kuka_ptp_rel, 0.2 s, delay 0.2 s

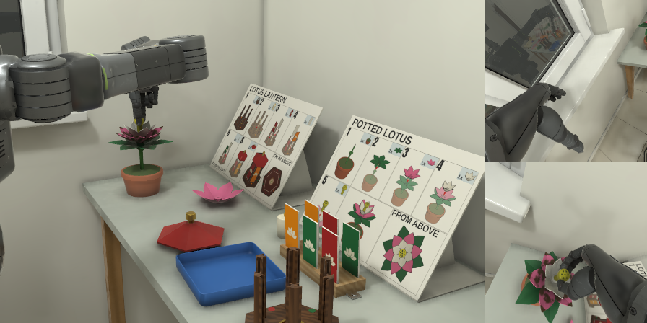R joints 95 44 -98 76 -104 53 -149, 636 -271 215, 0 0 -100, 99 12 0, 20, tips 16 30 124, 24 65 125, 6 65 125, -10 42 57, -22 41 51. L joints 91 61 -60 126 74 -97 59, 411 237 356, 0 0 -100, -100 0 0, 96, tips 15 12 123, 21 -106 124, 4 -106 125, -13 -107 122, -28 -104 102. Torso joints 334. Camera -967 -557 591, 95 0 -30, 0 -100 0

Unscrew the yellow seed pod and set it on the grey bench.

R: PTP_REL {A1 0.87, A2 -4.73, A3 -1.67, A4 -0.66, A5 -7.05, A6 11.76, A7 24.19}
R: GRIP(24.7)
R: SET_thumb({thumb_x -0.2, thumb_y -1.1, thumb_z 0.3})
R: SET_middle({middle_x 0.0, middle_y 1.1, middle_z 0.4})
R: SET_ring({ring_x -0.2, ring_y -1.0, ring_z 1.1})
